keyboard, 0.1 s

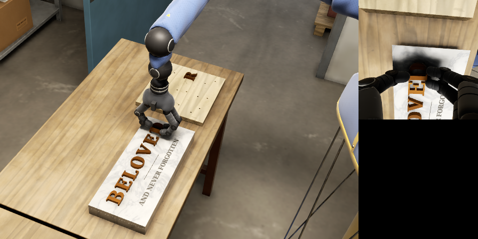R 11 1137 1151, 1 100 -2, 93 -2 -35, 34, tips 0 -30 159, 15 26 160, -15 27 162. Base. Camera 1182, 5 69 73, 100 -8 0

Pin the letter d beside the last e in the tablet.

> f3 x14 middle 0 -1 -2
